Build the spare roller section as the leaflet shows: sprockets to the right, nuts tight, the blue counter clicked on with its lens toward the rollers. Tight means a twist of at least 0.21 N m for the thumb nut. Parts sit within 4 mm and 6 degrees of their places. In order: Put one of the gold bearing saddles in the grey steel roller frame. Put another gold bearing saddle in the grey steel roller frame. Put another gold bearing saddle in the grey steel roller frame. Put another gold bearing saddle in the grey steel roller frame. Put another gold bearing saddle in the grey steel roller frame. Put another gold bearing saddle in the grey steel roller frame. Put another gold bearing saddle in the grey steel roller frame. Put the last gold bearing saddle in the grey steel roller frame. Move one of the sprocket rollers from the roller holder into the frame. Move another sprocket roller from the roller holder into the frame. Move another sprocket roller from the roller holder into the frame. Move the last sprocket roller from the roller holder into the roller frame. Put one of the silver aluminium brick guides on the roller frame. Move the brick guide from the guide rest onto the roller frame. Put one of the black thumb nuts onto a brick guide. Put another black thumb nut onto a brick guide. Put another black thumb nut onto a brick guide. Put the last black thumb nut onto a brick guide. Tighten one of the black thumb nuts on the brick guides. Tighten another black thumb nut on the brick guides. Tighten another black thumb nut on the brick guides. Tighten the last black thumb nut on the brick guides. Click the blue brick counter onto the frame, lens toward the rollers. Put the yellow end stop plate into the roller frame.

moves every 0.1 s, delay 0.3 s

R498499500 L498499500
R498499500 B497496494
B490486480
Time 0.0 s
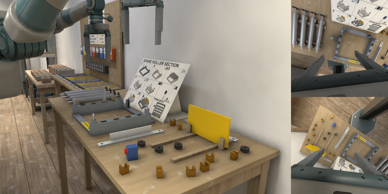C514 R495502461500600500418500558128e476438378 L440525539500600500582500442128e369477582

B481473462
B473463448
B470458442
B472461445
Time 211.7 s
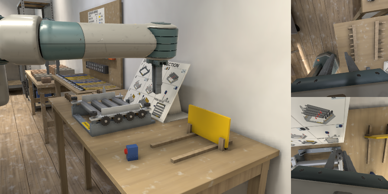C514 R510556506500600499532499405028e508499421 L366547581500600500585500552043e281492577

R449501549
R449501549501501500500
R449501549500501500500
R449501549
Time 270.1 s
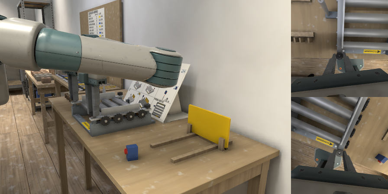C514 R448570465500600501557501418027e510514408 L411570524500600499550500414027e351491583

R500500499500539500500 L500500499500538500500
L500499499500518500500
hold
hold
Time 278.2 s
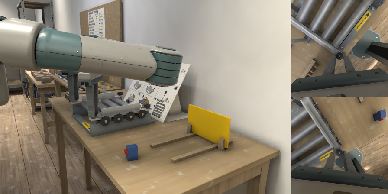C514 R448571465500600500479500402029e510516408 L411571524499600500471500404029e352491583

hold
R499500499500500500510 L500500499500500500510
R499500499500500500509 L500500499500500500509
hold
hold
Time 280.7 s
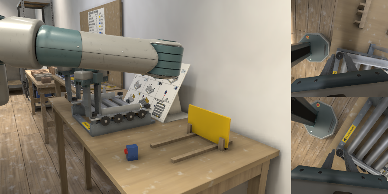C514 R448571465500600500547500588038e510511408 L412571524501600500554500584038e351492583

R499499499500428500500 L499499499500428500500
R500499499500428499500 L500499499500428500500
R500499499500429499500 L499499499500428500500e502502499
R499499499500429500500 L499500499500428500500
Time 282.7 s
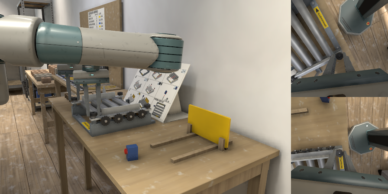C514 R448571465501600500404501471028e511507409 L411571524500600500402500479028e351493583

R499500499500561500500 L500499499500561500500e502499499
R499500499500569500500e500504500 L500499499500568500500
R499500499500571500500 L500499500500571500500
R500500499500572500500 L500499500500572500500
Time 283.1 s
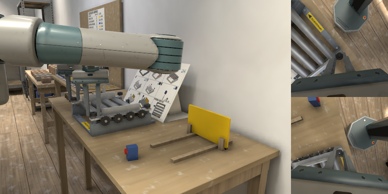C514 R448571465501600500400501509028e511508409 L411571524500600500401500517028e352494583

R500500499500572500500 L500499499500572500500e499499501
R500500499501572500500e500504497 L500499499500572499500
R500500499501572500500 L500499499500572499500
R500500499501571500500 L499500499500572500500
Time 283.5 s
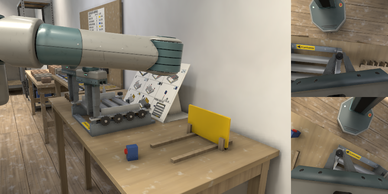C514 R448571465500600499437501577028e510509409 L412571525500600500443500582028e352493583

R500500499500571500500e500504498 L499500499500571500500e500499500
R500500499500572500500 L499500499500571500500
R500500499500572500500 L499500499500572500500
R500500499500572500500 L499500499500572500500e500500500
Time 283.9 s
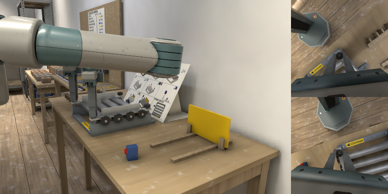C514 R448571465500600499512501599028e510510408 L412571524500600500520500598027e352493583

R500500499500572500500 L500500499500572500500
R500500499500572500500e500503498 L500500499500572500500
R500500498500572500500 L500500500500572500500e501499499
R500500498500572500500 L500500500500572500500
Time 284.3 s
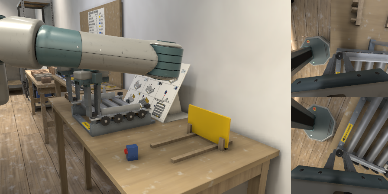C514 R448571465499600500580501560028e510512408 L412571524500600500584500554027e351492583

R499500498500572500500 L500500500500571500500
R499500499500572500500 L500500500500571500500e500498500
R499500499500571500500 L500500500500571500500
R499500499500571500500e499502501 L500500500500572500500
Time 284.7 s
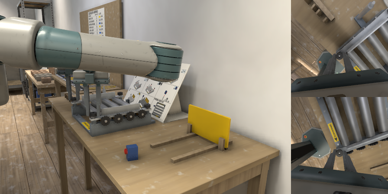C514 R448571465499600500599501484028e510513408 L411571524500600500597500476027e351492583

R499500499500571500500 L500500500500572500500
R499500499500572500500 L500500499500572500500
R499500499500572500500 L500500499500572500500e503500499
R499500499500568500500 L501500499500568500500
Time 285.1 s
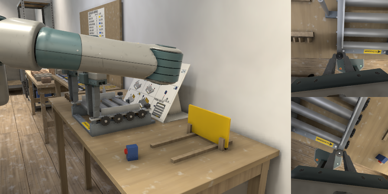C514 R448571465500600501565501424028e510514408 L411571524500600500559500419027e351491583

R499500499500549500500 L501500499500550500500
R499500499500528500500
hold
hold
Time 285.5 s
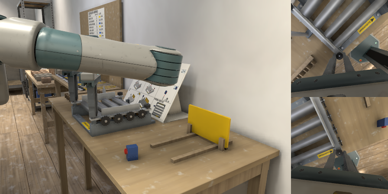C514 R448571465501600500486500401028e510516408 L411571524499600500478500402027e352491583

hold
hold
R499500499500500500510 L500500499500500500511
hold
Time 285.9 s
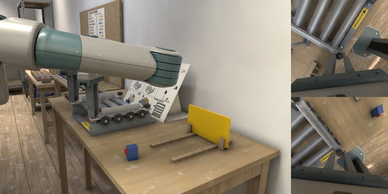C514 R448571465501600500476500403028e510516408 L411571524499600500469500405027e352491583

L500499499
hold
R499499499500488500500 L499498499500488500500
R499499499500466500500 L499499499500466500500e501500499
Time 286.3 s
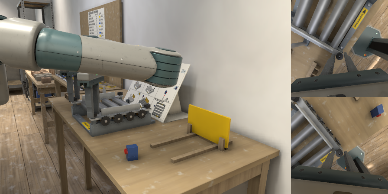C514 R448571465501600500476500403038e510516408 L412571524499600500469500405038e352491583

R499499500500446500500e502494498 L499500499500446500500
R499499500500434500500 L500499499500434500500
R500499500500430500500 L500499499500430500500
R500499499500429500500 L499499499500429500500e498502501
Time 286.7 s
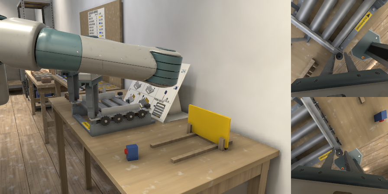C514 R448571465500600500505500400038e510516408 L412571524499600500497500400038e352491583

R500499499500429500500 L499500500500428500500
R499499499500428500500 L499499499501428500500
R499499499500428500500 L500499499501428500500e501500500
R499499499500428500500e501495499 L500499499500428500500
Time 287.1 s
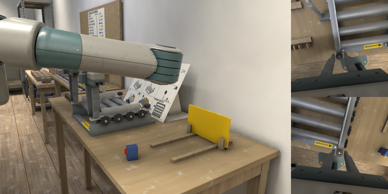C514 R448571465500600500574500433038e510514408 L412571524500600499569500427038e351491583

R499499499500428500500 L500499500500429500500
R499499500500429500500 L499499499500429500500
R499499500500429500500 L499500499500429500500
R499500500500429500500e501495500 L499500499500428500500e500503500
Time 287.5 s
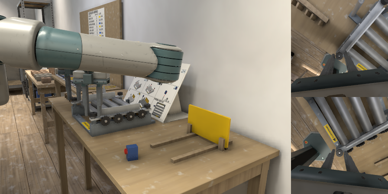C514 R448571465500600500600500507038e510512408 L412571524500600499600500499038e351491583

R500500499500428500500 L499499500500428500500
R500499499500428500500 L499499500501428500500
R499499499500428500500 L499499499501428500500e500501501
R499499499500428500500 L499499499501428500500
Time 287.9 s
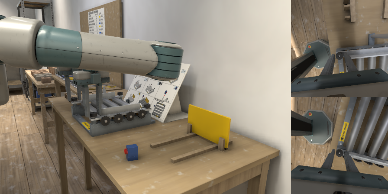C514 R448571465500600500572500570038e510512408 L412571524500600499577500564038e351493583

R499499499500428500500 L499499499500428500500
R500499499500428500500e500495501 L500499499500429500500e502502501
R500499499499429500500 L500500499500429500500
R500499499500429499500 L500500499500428500500
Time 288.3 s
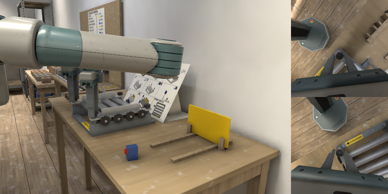C514 R448571465500600500489500599038e511510408 L412571524500600500497500600038e352493583

R499500499500429500500 L499500499501428500500e502501500
R499499500500428500500 L499499500501428500500
R499499500500428500500 L499499500501429500500
R499500500500428499500e501495500 L499499499500428500500e499502499
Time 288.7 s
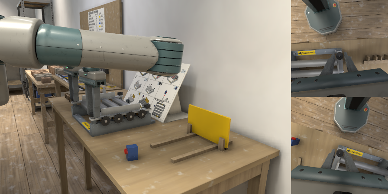C514 R448571465500600500421500561038e511509408 L412571524500600500425500567038e352494583

R499500499500440499500 L499499499500440500500
R499499499500462499500 L499499499500462500500
R499498499500482500500
hold
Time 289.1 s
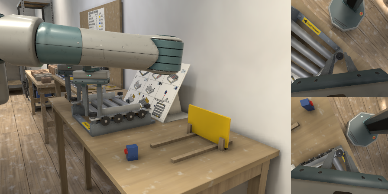C514 R448571465500600500400500495038e511508408 L412571524500600500400500503038e352494583

L499499499500499500500
hold
hold
R499500499500500500481 L500499500500500500481
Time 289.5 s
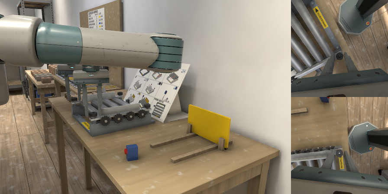C514 R448571465500600500404500471038e511507408 L412571524499600500402499480038e352494583

hold
hold
hold
R499500499500504500500 L500499500500503500500
R499500499500523500490 L500499500500522500500
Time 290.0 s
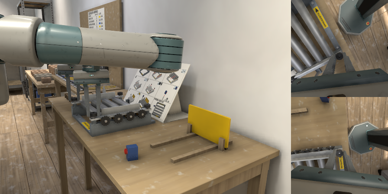C514 R448571465500600500404500471027e511507408 L411571524499600500402499479028e352494583

R499500499500544500500 L500499500500544500500e502499499
R499500499500561500500 L500499500500562499500
R499500499500569500500 L500499500500569499500
R500500499500571500500e500503500 L500499500500571499500e501498500
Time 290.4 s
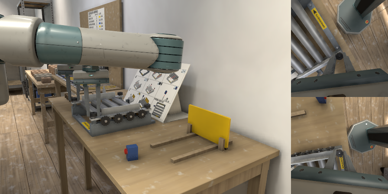C514 R448571465500600500400500490027e511507408 L411571524499600500400499498028e352494583

R500500499500572500500 L500499500500572499500
R500500499500572500500 L500500500500573499500
R500500499500572500500 L500500499500573499500e499497500
R500500499500572500500 L500500499500572499500
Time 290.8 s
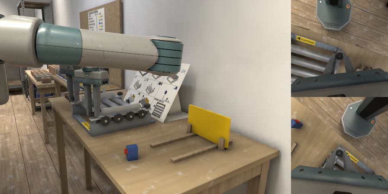C514 R448571465500600499422501563027e511508409 L411571524499600500427499568028e352493583

R500500499500572500500 L500500499500572500500
R500500499500572500500e500504498 L500500499500572500500
R500500499500571500500 L500500499500572500500
R500500499500571500500 L500500499500572500500e500498500
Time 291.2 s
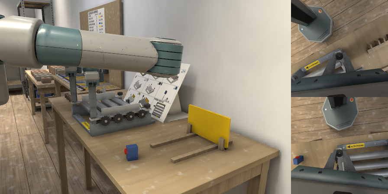C514 R448571465500600499492501600027e510510408 L411571524500600500500500600028e351492583

R500500499500572500500 L500500499500572500500
R500500499500572500500 L500500499500572500500
R500500499500572500500e501504497 L500500499500572500500
R500500499500572500500 L500500499500571500500
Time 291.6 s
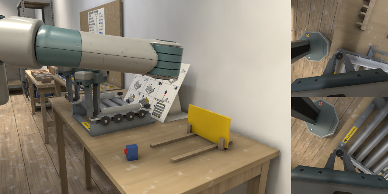C514 R448571465499600500566501575027e510511408 L411571524500600500572500569028e351492583

R500500498500572500500 L500500499500571500500e500499500
R499500498500572500500 L500500499500571500500
R499500498500572500500 L500500499500572500500
R499500498500571500500e499504499 L500500499500572500500e501499499
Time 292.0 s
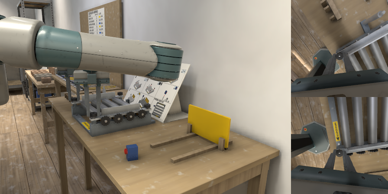C514 R448571465499600500600501504027e510513408 L411571524500600500600500496028e351492583

R499500499500571500500 L500500499500572500500
R499500499500571500500 L500500499500572500500
R499500499500572500500 L500500499500572500500e501499500
R499500499500572500500 L500500499500572500500
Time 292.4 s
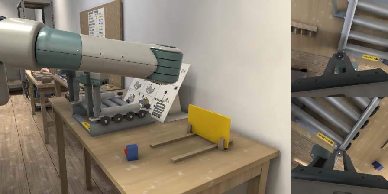C514 R448571465500600500572500431027e510514408 L412571524500600500566500425028e351491583

R499500499500568500500e499504501 L500500499500568500500
R499500499500549500500 L500500499500549500500
R499500499500528500500 L499500499500528500500
hold
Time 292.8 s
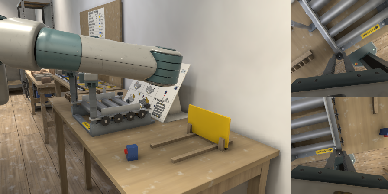C514 R448571465500600500501500400027e510516408 L412571524500600500493500400028e352491583

hold
hold
hold
R499500499500500500511 L500500499500500500510
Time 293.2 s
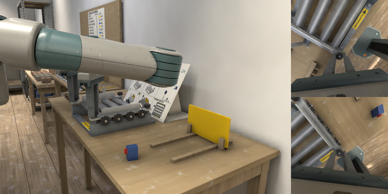C514 R448571465500600500476500403027e510516408 L412571524500600500469500405028e352491583

hold
L500499499
hold
R499499499501488500500 L499499499500487500500
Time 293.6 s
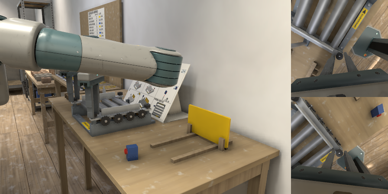C514 R448571465500600500476500403038e510516408 L412572524500600500469500405038e352491583

R499499499501467500500 L499499499500466500500e500499500
R499499500500447500500 L499499499500445500500
R500499500500436499500 L499499500500433500500
R499499500500432499500 L499499500500428500500e499501500
R499499499500430500500e501494499 L499500500500427500500
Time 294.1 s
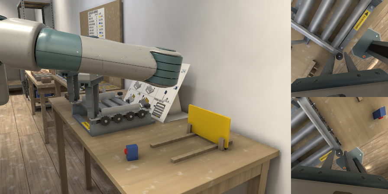C514 R448571465500600501495501400038e510516408 L412572524500600500488500401038e352491583

R499499499500430500500 L500499499500427500500
R500499499500430500500 L500499499500427500500
R499500499500430500500 L500499499500427500500
R499500499500430500500e501495499 L499499499500427500500e500502500
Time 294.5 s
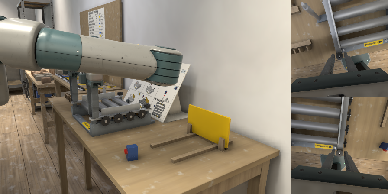C514 R448571465500600500566500425038e510514408 L412571524500600500563500422038e351491583

R499499499500430500500 L499499499500427500500
R499499500500430500500 L499499499500427500500
R500499499500430500500 L499499499500427500500e500502500
R499499499500430500500 L499499500500427500500
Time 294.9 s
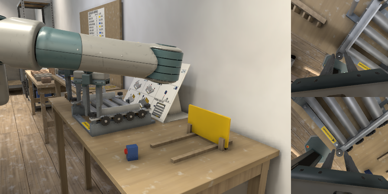C514 R448572465500600500600500493038e510513408 L412571524500600500600500493038e351492583

R500499499500430500500 L499500500500427500500
R499499499500430500500e501495500 L500500500500427500500e501502501
R499499500500430500500 L499500499500427500500
R499499500500430500500 L499499499501427500500
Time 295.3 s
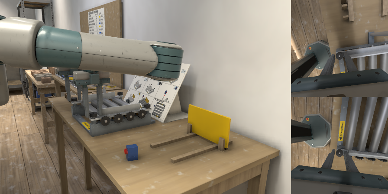C514 R448571465500600500575500566038e510512408 L412571524500600500573500568038e351493583

R499500499500430500500 L499499499501427500500e503501499
R500500499500430500500 L500499499501427500500
R500500499500430500500e500495500 L500499499500427500500
R500499499500430500500 L499499499500427500500
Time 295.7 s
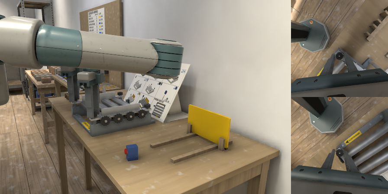C514 R448571465500600500507500600038e510510408 L412571524500600500500500600038e351493583

R499499499500430499500 L499499499500427500500
R499499500500430499500 L499500500500427500500e500502500
R499499500500430499500 L499499500500427500500
R499499500500430500500 L499499500501427500500
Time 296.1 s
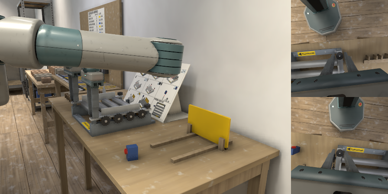C514 R448571465500600500434500575038e511509408 L412571524500600500427500568038e352494583

R499499499500442500500e499495501 L499499499501439500500
R499499499500462500500 L500499499501461500500
hold
L499499499500494500500
